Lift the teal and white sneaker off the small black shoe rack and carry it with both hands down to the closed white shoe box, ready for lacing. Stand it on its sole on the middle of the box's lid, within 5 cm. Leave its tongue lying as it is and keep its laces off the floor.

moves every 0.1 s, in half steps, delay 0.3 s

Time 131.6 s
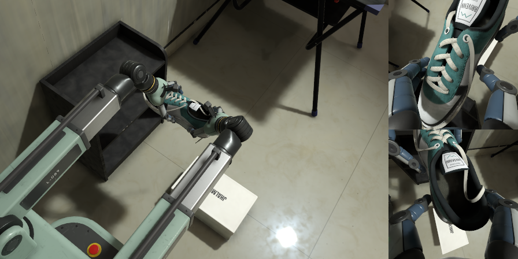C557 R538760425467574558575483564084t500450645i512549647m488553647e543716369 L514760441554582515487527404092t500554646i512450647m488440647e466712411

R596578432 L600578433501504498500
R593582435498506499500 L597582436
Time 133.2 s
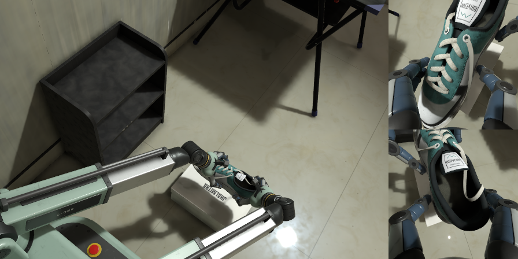C557 R584821392470575559578483560084t500450645i512549647m488553647e582767343 L561820409555582513483527405092t500554646i512450647m488440647e507762388

R473570494 L473568492
R480568496 L483568495
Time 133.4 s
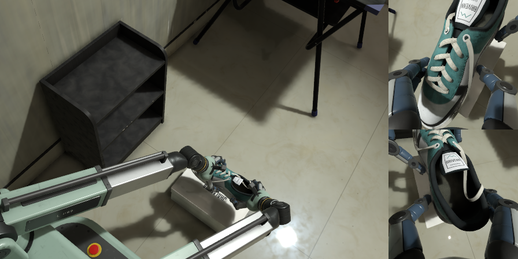C557 R582827391470575559578483560084t500450645i512549647m488552647e580772343 L559827408555582513483527405092t500554646i512450647m488440647e505768388

R488564499 L490564497
R492558500 L494558498
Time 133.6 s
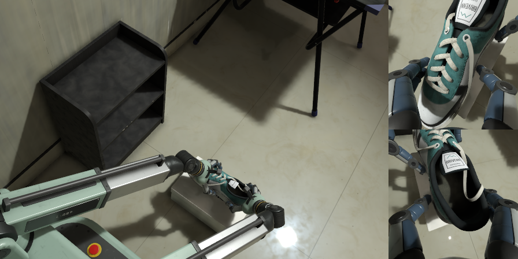C557 R579833391470575559578483560084t500450645i512549647m488552647e578777342 L556833407555582513483527405092t500554646i512450647m488440647e503773387

R495550503 L496550501
R495544503 L498542501
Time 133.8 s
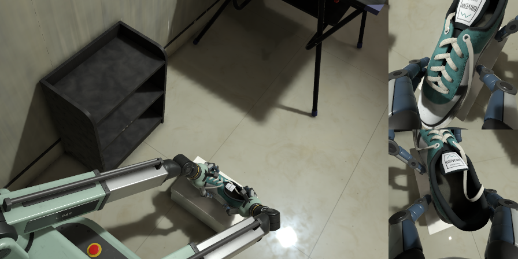C557 R577838390470575559578483560084t500450645i512549647m488552647e576782341 L554837407555582513483527405092t500554646i512450647m488440647e501778386

R497536503 L499534502
R498528501 L500528500
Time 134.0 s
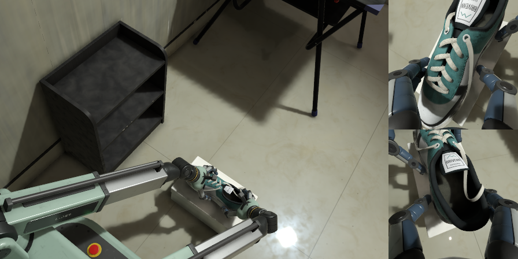C557 R577844390470575559578483560084t500450645i512549647m488552647e576787341 L554844407555582513482527405092t500554646i512450647m488440647e501782386

R498522501 L498522499
R498516501 L498516499
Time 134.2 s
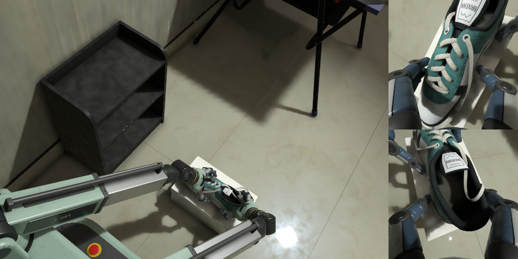C557 R576848390470575559578483560084t500450645i512549647m488552647e576790342 L553847406555582513483527405092t500554646i512450647m488440647e501786387

R497510503
hold
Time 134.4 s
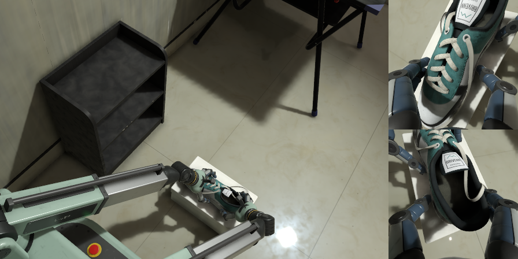C557 R576851390470575559578483560084t500450645i512549647m488552647e576793342 L553851407555582513482527405092t500554646i512450647m488440647e501788387

hold
R497504503499502502500
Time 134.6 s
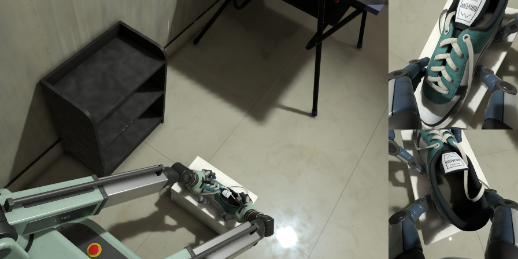C557 R576853390470575559578483560084t500450645i512549647m488552647e576794342 L553853406555582513483527405092t500554646i512450647m488440647e501790387

hold
hold
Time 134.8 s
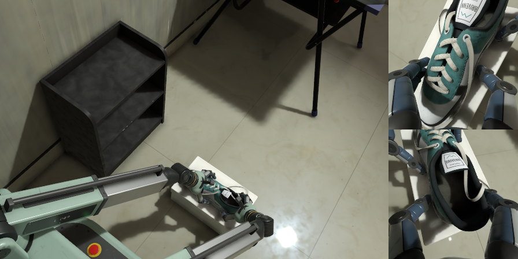C557 R576853390471575560578482560084t500450645i512549647m488552646e576795342 L553853406556582513483527405092t500554646i512450647m488440647e501790387

Rt500528497i500478499m500478500 L500502500t500486500i500511500m500511501
Rt500511501i500492501m500491501 Lt500501500i500501500m500501500
R498502501t500491501i500509501m500506501 Lt500502500i500498500m500498500
Rt500488500i500514500m500511500 Lt500504500i500497500m500497500
Rt500485499i500516499m500512500 Lt500512499i500486500m500490500
Rt500491499i500508499m500508499 Lt500514499i500483500m500490501
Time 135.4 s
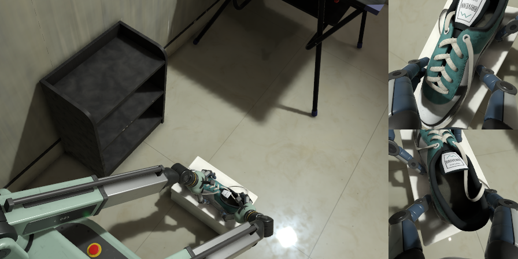C557 R576853390471575560578482560085t500449646i512549647m488553647e576795341 L553853406556582513483527405094t500554646i512449646m488439647e501790387

Rt500497499m500502499 Lt500510499i500487500m500493500
Lt500504500i500496500m500501500
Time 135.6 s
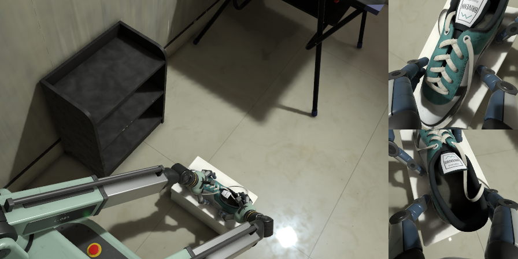C557 R576853390471574560578482560092t500446646i512553648m488555647e576795342 L554853406556582513483527405096t500556646i512447646m488437647e501790386

Rm500499500 Lm500506500
L499498502
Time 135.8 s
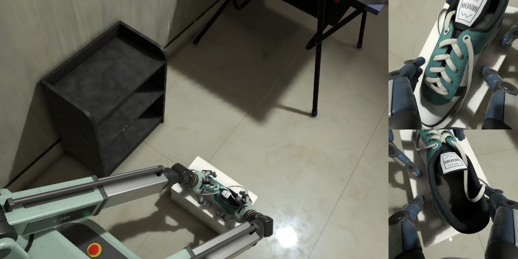C557 R576854390470575560578483560112t500435646i512564647m488564647e576795342 L554853406556582513483527405116t500565646i512436647m488429647e502790387

R501492498 L496492501i500501500
R505482491 L492480498
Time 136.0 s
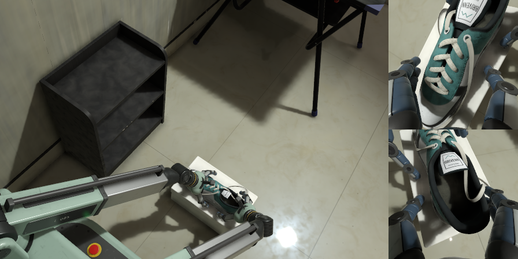C557 R576854390470575560578483560112t500435645i512564647m488564646e576795342 L554853406556582513483527405123t500569646i512431646m488427647e501790387

R510462480 L483460493
R516444467 L477438487
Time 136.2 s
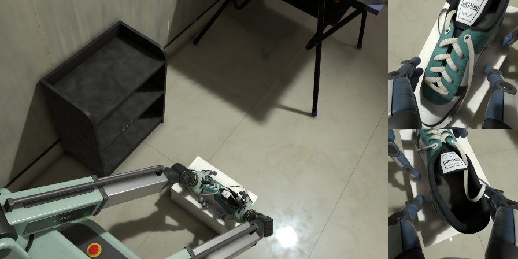C557 R576854390470575560578483560112t500435645i512564647m488564646e576795342 L553853406555582513483527405120t500569646i512432647m488432647e501790387

R520422452 L469414479
R524408438 L461396468
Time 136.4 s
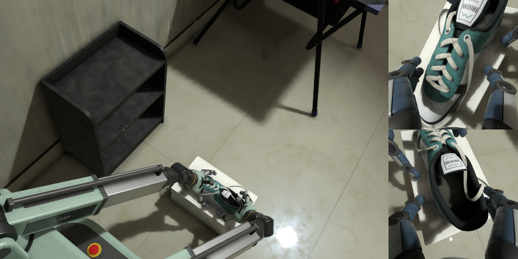C557 R576853390470575560578483560112t500435645i512564647m488564646e576794341 L553852406555582513483527405120t500569646i512432647m488433647e501789387

R526402432 L459390463
R527408433 L461394462
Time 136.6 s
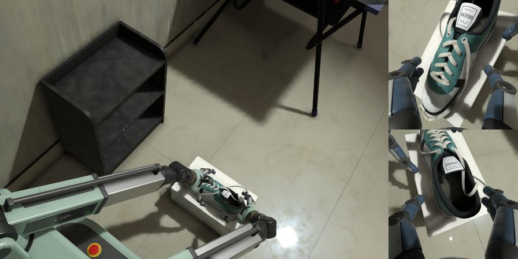C557 R578847386471575560578483560112t500435645i512564647m488564646e577791339 L551846405556582513483527405120t500569646i512432647m488433647e499786386

R522424444 L468412466
R516444457 L476434474
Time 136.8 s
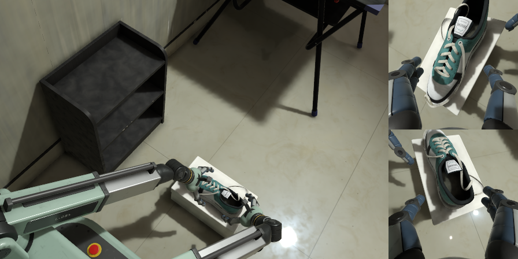C557 R579842383471575560579483560112t500435645i512564647m488564646e578785335 L548840403556582513483527405120t500569646i512432647m488433647e496778383

R510464472 L486458484
hold
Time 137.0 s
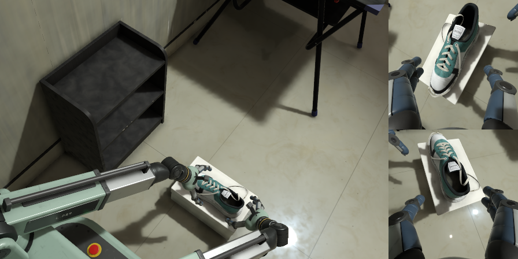C557 R582832375471575560579483560112t500435645i512564647m488564646e579778330 L544829400555582513483527405120t500569646i512432647m488433647e492770380

hold
L500496500
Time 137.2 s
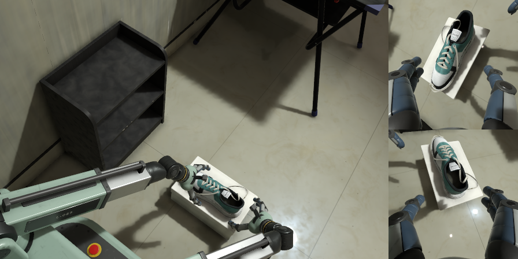C557 R583828373471575560579483560112t500435645i512564647m488564646e580773326 L542825398556582513483527405120t500569646i512432647m488433647e489765377

hold
hold
